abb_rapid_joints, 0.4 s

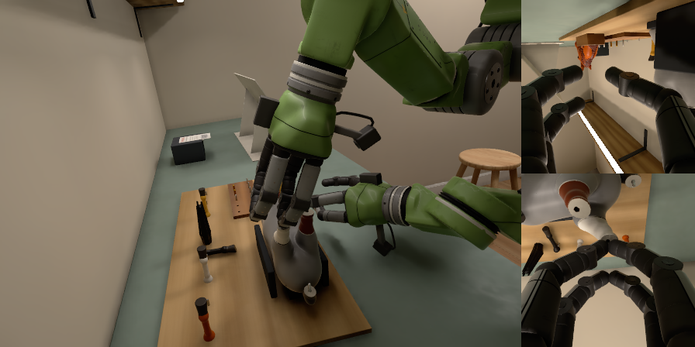R joints -20 15 54 53 119 129 72, 637 -64 166, 37 -13 -92, 25 97 -3, 0, tips 18 -6 147, 18 8 147, -18 7 147, -18 -6 147. L joints -30 7 -5 97 73 -50 -143, 494 -215 79, 38 -90 -22, 93 37 7, 21, tips 18 4 145, 18 -33 147, -18 -33 146, -18 108 124. Torso joints 690. Base. Camera 733 260 359, -24 -89 -38, -94 31 -12
T_ROB_R: MoveAbsJ [-19.6,15.2,54.0,52.6,119.2,129.0,72.0], vmax, fine, tool0;
T_ROB_R: g_MoveTo 0.0;
T_ROB_R: Set_thumb [18.2,-6.0,146.8];
T_ROB_R: Set_index [18.4,7.6,146.7];
T_ROB_R: Set_middle [-18.4,7.2,146.9];
T_ROB_R: Set_ring [-18.4,-6.0,147.1];
T_ROB_L: MoveAbsJ [-30.3,7.2,-5.1,96.8,73.3,-49.6,-142.8], vmax, fine, tool0;
T_ROB_L: g_MoveTo 21.2;
T_ROB_L: Set_thumb [18.4,4.3,145.1];
T_ROB_L: Set_index [18.4,-32.9,146.8];
T_ROB_L: Set_middle [-18.4,-32.8,146.5];
T_ROB_L: Set_ring [-18.4,107.7,124.1];
Set_torso [690.2];
Set_base [0.0,0.0,0.0];

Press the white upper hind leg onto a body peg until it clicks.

T_ROB_R: MoveAbsJ [-19.3,14.8,52.3,53.3,120.6,127.1,73.3], vmax, fine, tool0;
T_ROB_R: g_MoveTo 0.5;
T_ROB_R: Set_thumb [18.4,20.7,129.4];
T_ROB_R: Set_index [18.4,-28.3,120.4];
T_ROB_R: Set_middle [-18.4,-29.0,119.9];
T_ROB_R: Set_ring [-18.4,31.2,119.5];
T_ROB_L: MoveAbsJ [-29.8,7.8,-5.8,95.0,75.5,-50.3,-141.2], vmax, fine, tool0;
T_ROB_L: g_MoveTo 21.7;
T_ROB_L: Set_thumb [18.4,4.8,145.3];
T_ROB_L: Set_index [18.4,-33.0,146.7];
T_ROB_L: Set_middle [-18.4,-33.1,146.7];
T_ROB_L: Set_ring [-18.4,106.5,125.3];
Set_base [0.1,-0.1,0.0];
